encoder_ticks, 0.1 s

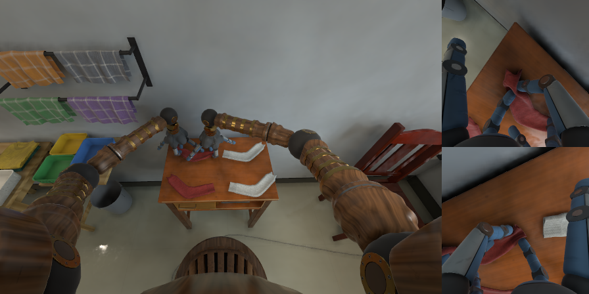R joints 14 59 -91 75 60 -81 -141, 676 46 8, 0 0 -100, -91 -41 0, 25, tips 0 -22 179, 142 0 161, 0 23 179, -146 0 157. L joints 47 52 -89 85 -128 87 34, 694 239 3, 0 0 -100, 100 -7 0, 9, tips 0 17 173, 131 0 170, 0 -12 171, -132 0 169. Torso joints 406. Base. Head 0 54. Camera 102 -8 862, 58 0 -81, 0 -100 0
2210,2717,1014,2897,2730,1121,442,25,0,-22,179,142,0,161,0,23,179,-146,0,157,2584,2640,1032,3010,593,3038,2435,9,0,17,173,131,0,170,0,-12,171,-132,0,169,406,0,0,2048,2047,2668

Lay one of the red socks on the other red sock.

2209,2717,1014,2895,2731,1122,440,16,0,-17,179,146,0,157,0,18,179,-147,0,157,2582,2639,1031,3004,593,3034,2433,6,0,14,173,127,0,172,0,-11,171,-125,0,174,406,0,0,2048,2047,2668
